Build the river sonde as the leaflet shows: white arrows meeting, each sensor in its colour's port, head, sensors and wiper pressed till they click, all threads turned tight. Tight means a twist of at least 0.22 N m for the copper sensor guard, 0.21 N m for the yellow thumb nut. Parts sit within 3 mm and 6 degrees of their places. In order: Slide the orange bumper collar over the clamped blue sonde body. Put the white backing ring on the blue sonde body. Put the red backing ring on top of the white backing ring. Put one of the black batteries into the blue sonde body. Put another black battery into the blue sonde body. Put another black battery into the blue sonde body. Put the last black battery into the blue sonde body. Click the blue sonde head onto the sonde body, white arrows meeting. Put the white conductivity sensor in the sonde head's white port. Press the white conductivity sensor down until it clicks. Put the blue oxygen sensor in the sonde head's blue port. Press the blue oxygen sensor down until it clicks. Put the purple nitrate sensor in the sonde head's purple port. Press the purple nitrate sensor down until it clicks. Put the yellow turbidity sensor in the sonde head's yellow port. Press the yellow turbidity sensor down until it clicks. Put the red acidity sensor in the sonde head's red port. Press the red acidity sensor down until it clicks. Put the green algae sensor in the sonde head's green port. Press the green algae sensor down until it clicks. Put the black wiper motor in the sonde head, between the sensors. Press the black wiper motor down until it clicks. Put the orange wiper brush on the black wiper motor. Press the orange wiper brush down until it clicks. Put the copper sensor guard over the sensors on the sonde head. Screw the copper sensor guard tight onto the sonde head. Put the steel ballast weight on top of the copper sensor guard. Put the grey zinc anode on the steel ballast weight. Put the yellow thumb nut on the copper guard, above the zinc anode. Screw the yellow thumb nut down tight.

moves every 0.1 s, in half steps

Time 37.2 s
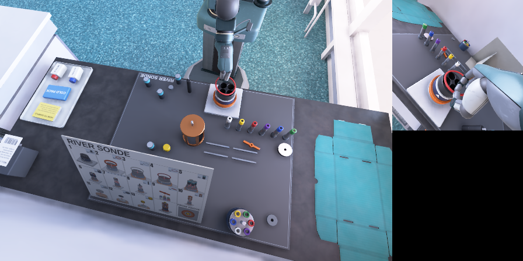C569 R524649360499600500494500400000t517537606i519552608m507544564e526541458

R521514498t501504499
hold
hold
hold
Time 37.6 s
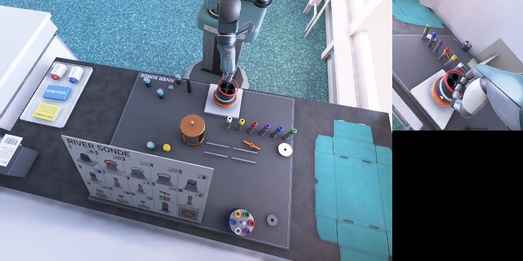C569 R526650360500600500495500400000t517538607i519552608m507544564e526541456

R497500495496500500500
R491500491489502501500
R493502495487502502500
R497506499489500501500
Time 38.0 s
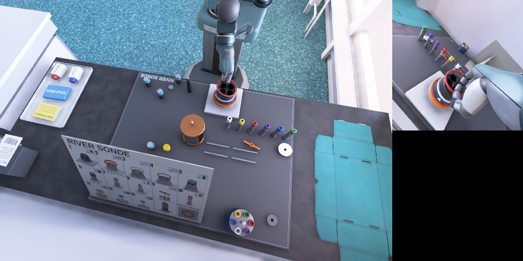C569 R524650358500600493494493400000t517538607i519552608m507544564e526541456

R500508500494500501500
R501510502
R499508503
R499508503
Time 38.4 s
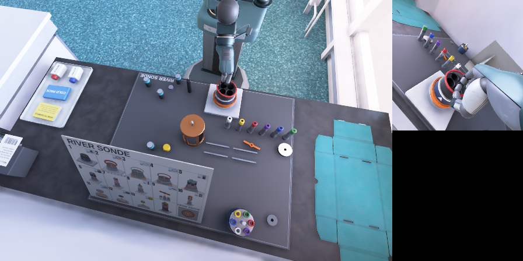C569 R524652358499600491494491401000t517538607i519552608m507544564e526541455

R499506503
R499506503
hold
R500504500
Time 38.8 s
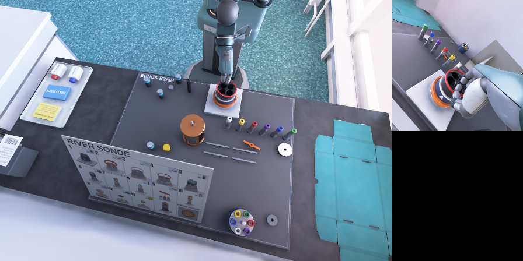C569 R524653359499600491494491401000t517538607i519552608m507544564e526541454

hold
hold
hold
R500498500t501502499i500498499
Rt499500500i500499500
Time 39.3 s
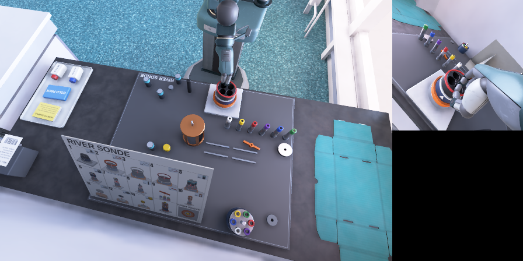C569 R524654359499600491494491401000t517538607i519552608m507544564e526541454

R500498500t500498500i500502500
R500496500t500495501i500505500
R500486500t500492500i499511500m500499503
R500478500t500495500m500499506
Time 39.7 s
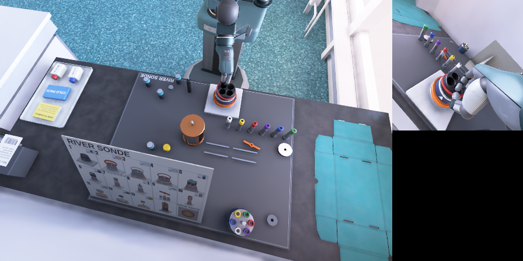C569 R524652359499600491494491401002t517533607i519557608m507544565e526541455

R500470500i499506499m500500506
R500466500m500500506
R500478500m500500505
hold
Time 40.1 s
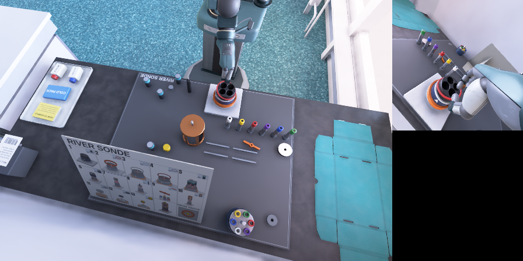C569 R524646359499600491494491401007t517531607i518563607m507543572e527540460

hold
hold
R490504494496502500500
R480508487491506500500
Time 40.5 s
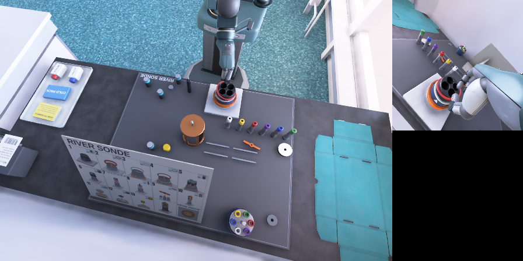C569 R524646358499599490494490401007t517531607i518563607m507543574e527540460

R477514485491506500500
R477518485489506501500
R476522483489506501500
R477524485492504502500
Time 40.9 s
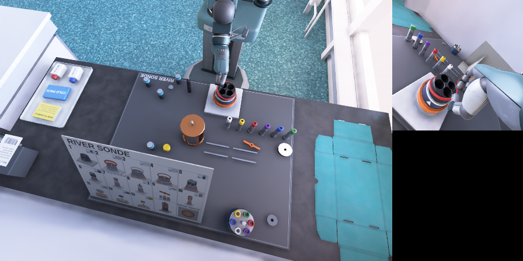C569 R519650354498598483489482402007t517531607i518563607m507543574e526541454

R485522492495502503500
R494520496
R498518501
R498514501
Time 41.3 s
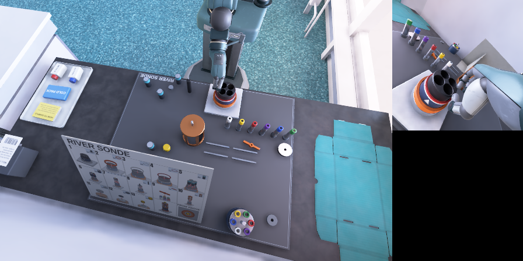C569 R517654353497598480488480403007t517532606i518563607m507543574e525542449

R498510501
hold
R499494498
R499480498t500498503
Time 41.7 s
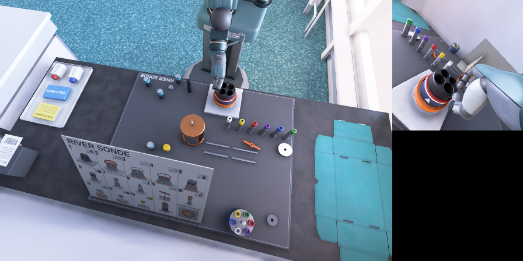C569 R517654353497598480488480403006t517532606i518563607m507543574e525542449

R500470500
R501468502t501500500
R500470500t500500499
R499472498
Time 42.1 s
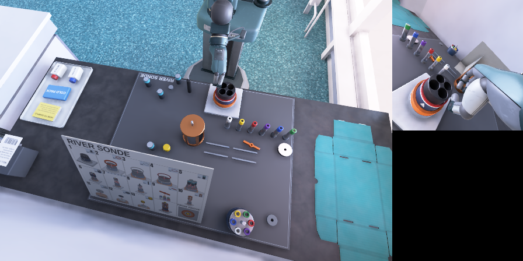C569 R517648353497598480488480403007t518531607i518563607m507543574e526541455

R500484500
hold
R500500500
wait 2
Rt501497504i499504506m499500504
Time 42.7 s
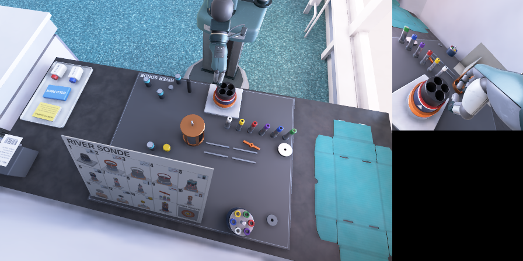C569 R517646353497598480488480403007t517531606i518563608m507543574e526541456

Rt500486515i499517516m498505523
Rt502470518i502533517m498528544
Rt500466513i504533510m500552545
Rt498471504i504521502m502553529
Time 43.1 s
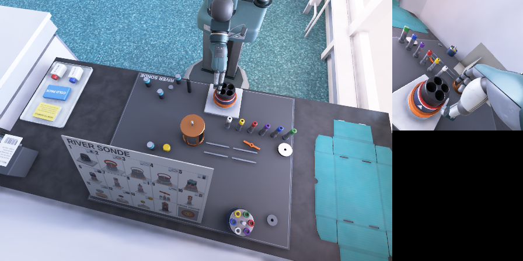C569 R517646353497598480488480403073t519500625i520598626m505577623e526541456

Rt497483499i504508500m501539509
Rt497492498i503506499m501519500
Rm500509499
hold
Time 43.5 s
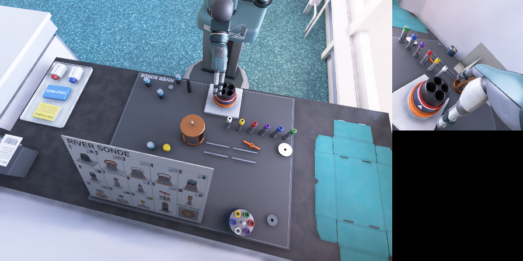C569 R517646353497598480488480403096t515488623i524605624m506606625e526541456

Rt500502501i500499501m500499500
R496490502500502500500t500517501i500488501m500488500
R491474504502504499500i500488501
R476470514504508498500t500512501i500487500m500488500
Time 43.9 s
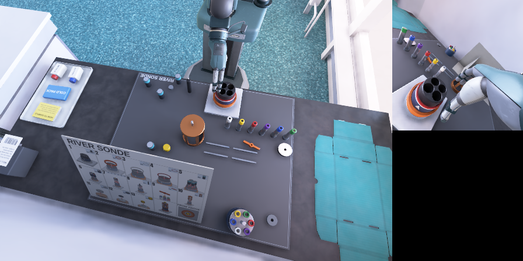C569 R515642354498598481486481403079t515501624i523594626m506595625e526541459

R456480524506512499500t500505500i500489500m500488500
R436494534508518498500t500506499i500489500m500488500
R420504542510524497500t500500498i500488500m500488500
R411510546513526498500t500507499i500490500m500489500
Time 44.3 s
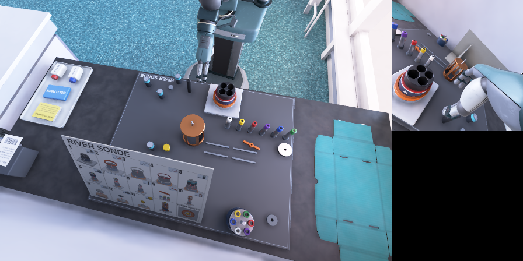C569 R502642362497599488471488405059t515507625i523580625m506581625e527540465

R406516549513528498500t500509500i500495500m500495500
R406526549512528496500t500510500i500497500m500496500
R410540547512526496500t500499500i500498500
R420548542510524497500t500502499i500496499m500495499
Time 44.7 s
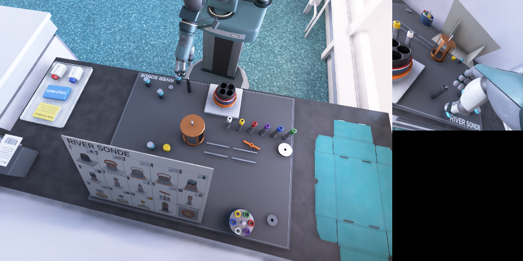C569 R484648372499600496453496412047t515514625i523576626m506576625e526540462

R435552535508520498500i500499500m500499500
R451548527506514499500t500507499i500498499m500498499
R468542516503508501500t500503500i500501500m500502500
R480528510501504502500t500503500i500499500m500499500
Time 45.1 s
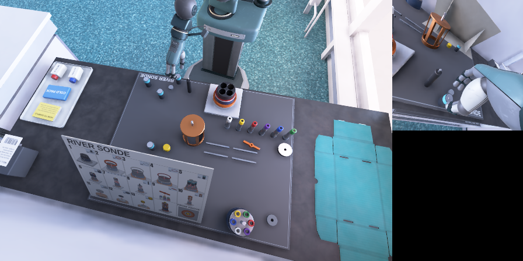C569 R475658376500600500445500416041t515518624i523574625m506574625e521541454

Rt500500501i500502501m500501501
hold
Rm500501500
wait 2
R500516500
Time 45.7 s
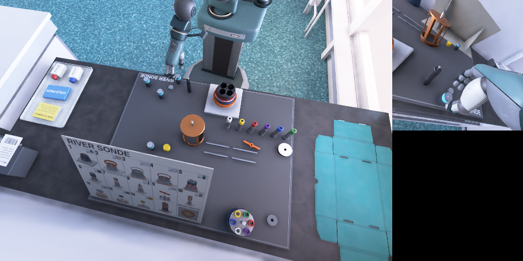C569 R474658377500600500445500417043t515518625i523575626m506575625e520541453

R500532500
R500532500
R501524502
R501512502
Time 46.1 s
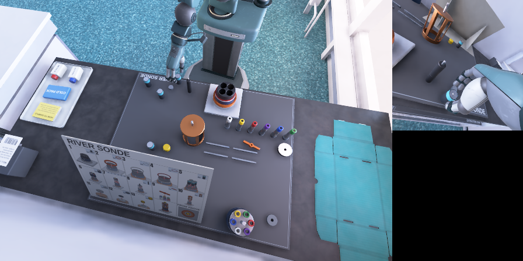C569 R475665377500600500445500417043t515518625i523575626m506575625e517542448

R500504500
hold
hold
Rt500506500i500494500m500495500
hold
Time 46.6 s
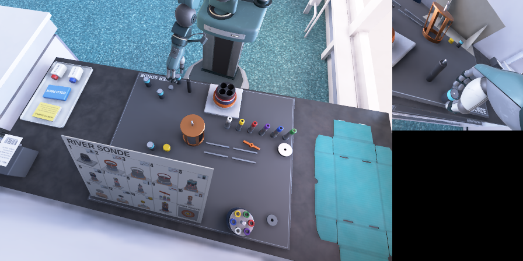C569 R475665377500600500445500417038t515520625i523573626m506573625e517542447

Rt500506499i500494499m500495500
Rt500506500i500494500m500495500
Ri500494500m500495500
Rt500504500m500495500
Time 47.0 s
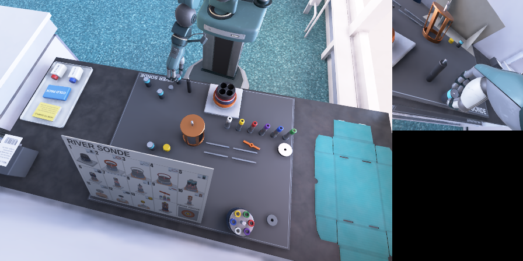C569 R475665377500600500445500417024t515527625i523565626m506567625e517542447

Rt500505500i500494500m500495500
Rt500503500i500494500m500495500
Rt500500499i500499500m500495500
Rt500505499i500497499m500499500
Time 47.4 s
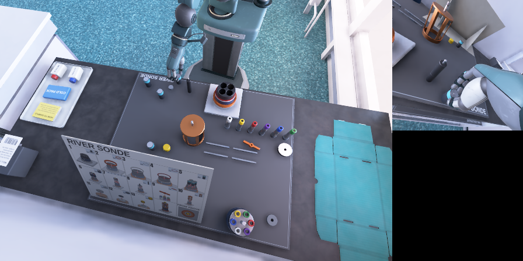C569 R475665377500600500445500417021t515527625i524563626m506562626e517542447

Rt501512497i499495498m500498498
Rt501517496i499492498m500496498
Rt501513497i499494498m500496498
Ri499493498m500495498
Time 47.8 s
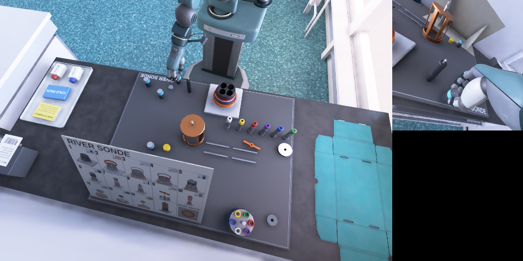C569 R475665377500600500445500417019t515529624i524563626m506563625e517542447

R499490498
R501474497
R507456496500498500500
R517442494500496500500
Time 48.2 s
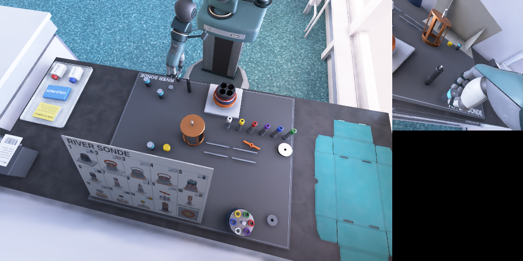C569 R476658376500600500446500416019t515529625i524563626m507563625e520541452

R526430489502492499500t502514496i499492498m500494498
R534422483502488499500t502515495i498491497
R541420480500486500500t503517495m499493497
R547426479500486500500i498490497
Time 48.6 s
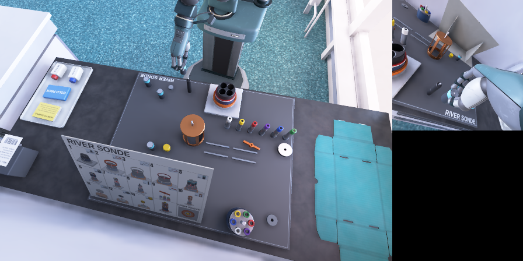C569 R483642373499600500454500411018t515530624i524563626m506563625e527540464

R558442473499484498500
R570460465499480498500
R581478460500476500500
R589490458500474500500
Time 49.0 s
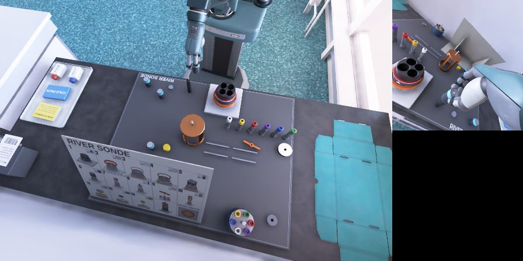C569 R498634366499600500468500405018t515530624i524563626m506562625e529541469

R593496458499474498500
R593500458499474498500
R586506462502476499500
R576510464499480498500
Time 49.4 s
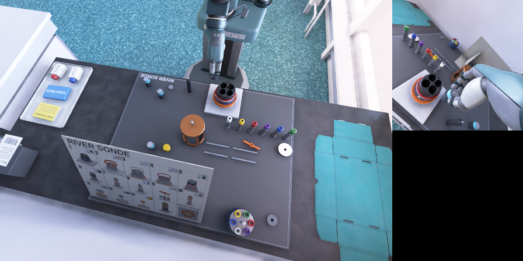C569 R515634357499600501486500401018t515530624i524563626m506562625e527540465

R559516475499486498500
R541520484499490498500
R526518489
hold
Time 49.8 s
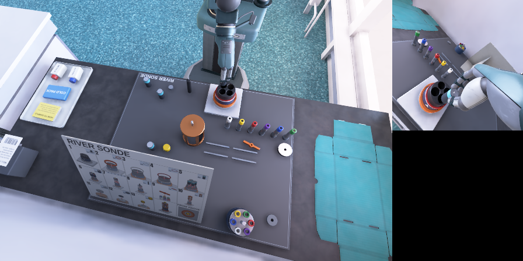C569 R522638354500600500492500400018t515530624i524563626m506562625e527540460

hold
hold
hold
R500502500
R500506500499502498500
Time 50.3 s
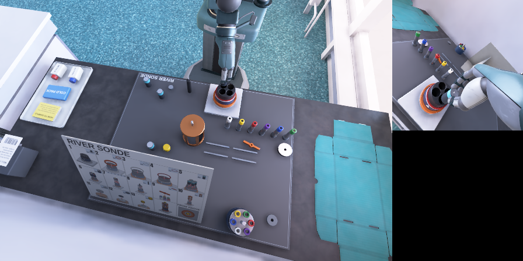C569 R523638354500600500492500400018t515530624i524563626m506562625e527540459

R501510502
R501512502496502497500
R500512500496504497500
R500510500
